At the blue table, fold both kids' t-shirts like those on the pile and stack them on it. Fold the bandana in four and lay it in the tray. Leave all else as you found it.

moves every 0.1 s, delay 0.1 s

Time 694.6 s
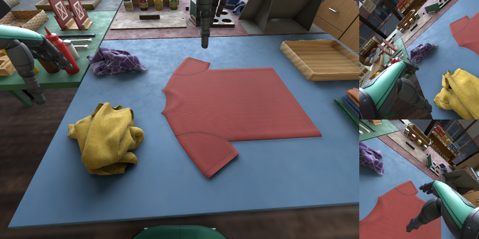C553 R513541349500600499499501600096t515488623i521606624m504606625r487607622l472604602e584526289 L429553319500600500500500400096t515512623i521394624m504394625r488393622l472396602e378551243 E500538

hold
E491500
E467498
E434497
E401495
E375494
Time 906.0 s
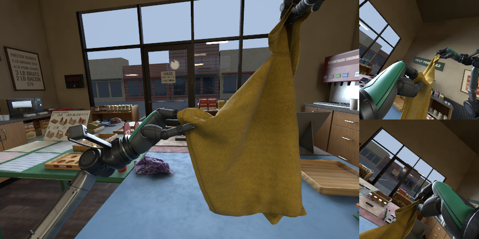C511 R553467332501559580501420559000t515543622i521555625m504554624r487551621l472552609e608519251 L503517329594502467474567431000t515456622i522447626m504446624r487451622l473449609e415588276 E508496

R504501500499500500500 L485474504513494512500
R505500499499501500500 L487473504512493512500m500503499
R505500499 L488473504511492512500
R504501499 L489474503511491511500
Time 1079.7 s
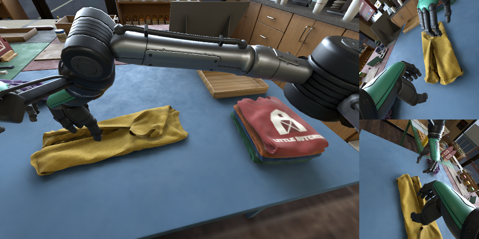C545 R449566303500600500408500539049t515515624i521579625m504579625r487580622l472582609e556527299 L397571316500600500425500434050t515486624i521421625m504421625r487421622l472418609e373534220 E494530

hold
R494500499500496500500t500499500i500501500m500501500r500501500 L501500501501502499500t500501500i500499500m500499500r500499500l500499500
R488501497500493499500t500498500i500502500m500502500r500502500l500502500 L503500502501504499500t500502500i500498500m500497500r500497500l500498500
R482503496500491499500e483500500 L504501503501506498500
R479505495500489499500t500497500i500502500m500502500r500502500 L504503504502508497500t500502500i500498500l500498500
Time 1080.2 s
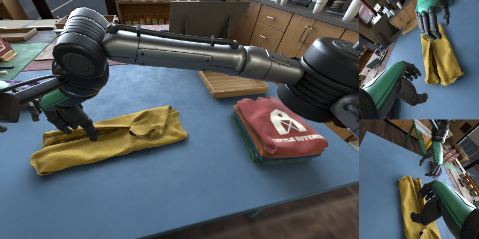C545 R445566302501600500406501533052t515514624i521580625m504580625r487581622l472583609e554527299 L398571317501600501422502437052t515487624i521420625m504419625r487419622l472417609e373534221 E494530

R476506495500487499500i500502500m500502500r500502500l501502500 L504504505502509497500t500502500i500498500m500498500r500498500l500498500
R474505495500485499500t500498500i500502500m500502500r500502500 L505503506502510497500t500502500i500497500m500498500l500498500
R474506494500485499500t500498500i500502500m500502500r500502500l500502500 L505504505502510496500t500502500r500498500
R475507494500486499500t500498500i500502500m500502500r500502500e473501494 L505504504502509496500t500502500m500498500l500499500
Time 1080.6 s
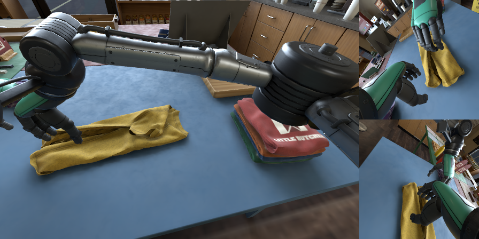C545 R435568300503600500401503513056t515511624i521583625m504583625r487583622l473586609e544529298 L400572319506600503414507449057t515489624i521417625m504417625r487417622l472414609e374535225 E494530

R477507495500487500500l500501500e475495494 L505504503502508497500m500499500
R479507495500488500500e477495493 L505504503502507497500
R481509496500489500500e479502493 L504506502501506498500
R483510497500489500500e480507492 L503506501501506498500
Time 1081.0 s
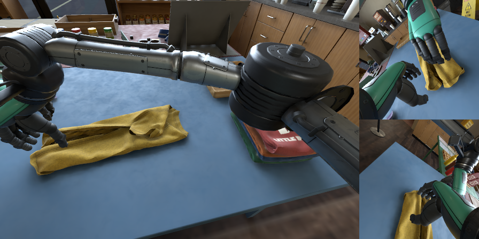C545 R425572298504600500400504494059t515510624i521584625m504584625r487584621l473587609e533528295 L403574320512599505410513459059t514490624i521416625m504416625r487416622l472414609e374537228 E494530

R484513496500490501500e481511493 L503508500501505498500
R485513496500490501500 L504508501501505498500
R486514497500491500500 L503509501500505498500
R488512498500492500500 L502508501500504498500
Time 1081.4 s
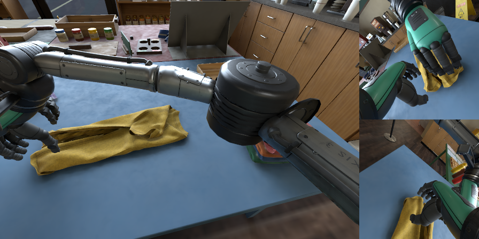C545 R419577296503600500402503479059t515510624i521584625m504584625r487585621l473587609e524532292 L404578321515599505407516467059t514490624i521416625m504416625r487416622l472414609e375539231 E494530

R491510498500494500500 L502506500500503499500
R493507498500495500500 L502504500500502499500
R497504498 L501502500
hold
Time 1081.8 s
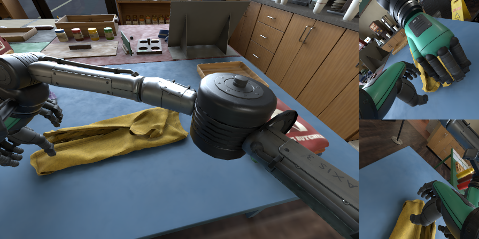C545 R415581295504600500405504470059t515510624i521584625m504584625r487585621l473587609e517536288 L405581321517598505406517471059t514490624i521416625m504416625r487416622l472414609e376540232 E494530

hold
R500499500
hold
hold
L501499500
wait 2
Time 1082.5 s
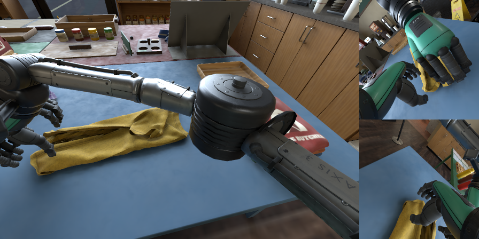C545 R415581295504600501405504470059t515510624i521584625m504584625r487585621l473587609e517536288 L405581321517598505406517471059t514490624i521416625m504416625r487416622l472414609e376540232 E494530

R500500500
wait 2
R500503500 L501503500
R499507500 L501507500500500501500
R499511499 L501510500
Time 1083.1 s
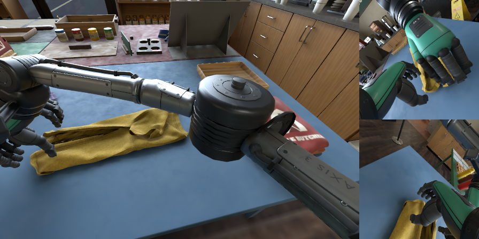C545 R415582296504600501405504470059t515510624i521584625m504584625r487585621l473587609e517536288 L405582321517599505406517471059t514490624i521416625m504416625r487416622l472414609e376540233 E494530

R499513499 L501512499500500501500
R499514499 L501513499500500502500e500499500
R498513499 L501513500e500499501
R499510499 L501510500500500501500
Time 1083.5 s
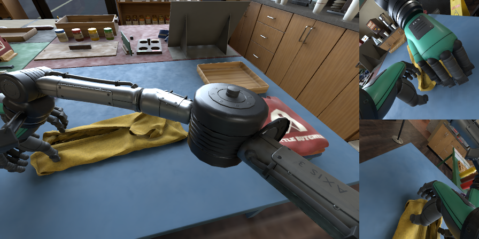C545 R414588295504600501405504470060t515509624i521584625m504584625r487585621l473587609e517539287 L405587321514599505406515471059t514490624i521416625m504416625r487416622l472414609e376541233 E494530

R500508500 L501508499
R500504500 L500504500
Lt501500500
hold
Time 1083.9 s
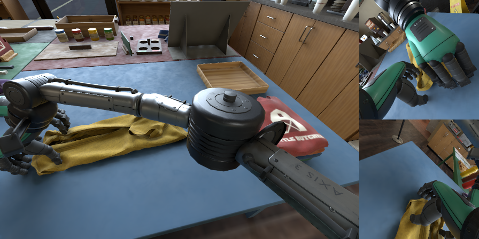C545 R414591295503600501405503470059t515509624i521584625m504584625r487585621l473587609e516541287 L405589322513599504405514471060t514491624i521416625m504416625r487416622l472414609e376541233 E494530

hold
Rt501500500m501501500
R500501501t501503500i500498500m501500500r500495500l500495500 Lt500498500i500501500r500505500l501505500
R501501501t501510500i500495500m500498500r500494500l500493500 L501502500t501492500i500504500m500502500l501506500
Rt501517499i500491500m500496500 Lt501487500i500507500m500503500r500505500
R502501501t501518498i500490500m500494500r500497500l500497500 L502502501t501481499i499509500m500505500
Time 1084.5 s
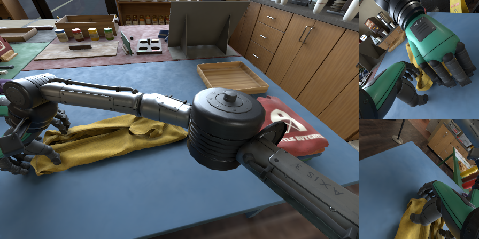C545 R414591295503600501405503470054t515514624i521582625m504583625r487580622l473581609e516541287 L406589321513599504405514471056t515488624i521418625m504417625r487420622l473419609e376541233 E494530

Rt501516497i500490499m500493499r500496500l500496500 Lt501486499i500508500m500505500r500503500l500503500
R502501501t501512497i500491499m500492499r500493500l500494500 L502501500500500500500t501486497i500510499m500507499r500506500l500505500
R502501501t500509498i500492499m500492499r500492500l500493500 L502500500t501489498i500510499m500508499r500508500l500507500
R503500501t500507499i500494499m500494500r500493500l500494500 Lt500491498i500509499m500508499r500507500l500507500
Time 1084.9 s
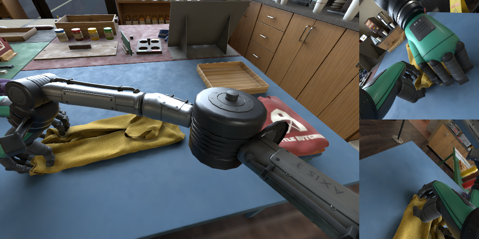C545 R415591295503600501405503470025t516532622i521570624m504575624r487574622l473576609e517541287 L406589321513599504405514471029t516470622i521428625m504424625r487425622l473423609e376541233 E494530

Rt500505499i500495499m500495500r500495500l500495500 L501500501t500493499i500507499m500506500r500506500l500506500
R502500500t500505499i500495499m500496500r500495500l500495500 L502500501t500494499i500506499m500505500r500505500l500506500
R502500500t500505499i500495500m500496500r500496500l500496500 Lt500495499i500505499m500505500r500505500l500505500
Rm500496500r500496500l500496500 L501500500t500495499i500505500m500505500r500505500l500505500
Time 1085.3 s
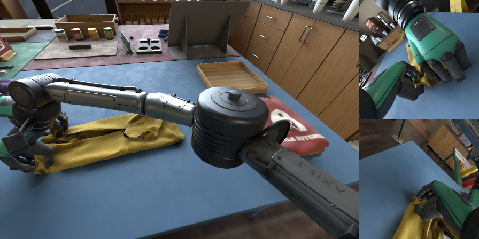C545 R416591296504600501405504470013t516538621i521563623m504568624r487567622l472569609e518541288 L407589322513599504405514471012t516461621i521437624m504432624r487433622l473431609e376541233 E494530

R502500501t500504500i500497500m500496500r500497500l500497500 L502501500t500496499r500504500
Rt500504500i500497500m500496500r500496500l500496500 Lt500496499i500505499m500504499r500504500l500503500
R502500501t500504499i500496499r500496500 L502500500t500495498i500506498m500504499r500504500l500503500
R502500500t500505499m500497500r500496500l500497500 Ll500503500
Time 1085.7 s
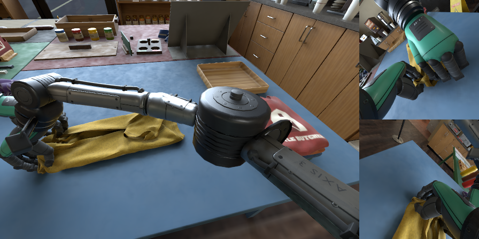C545 R416591296504600501405504470006t516541621i521560624m504563624r487563622l472564609e519541288 L408589322513599504405514471007t516459621i521439624m504437624r487438622l473436609e376541233 E494530

R502500500i499496499m500497499r500496500l500497500 L502500500
R502500500t501504499 Lt500495499
Rt501505499i500496500m500497500l500498500 L501501500l500501500
Ri500495499r500498500l500498500 Lt500494499i499505499m500502500r500501500
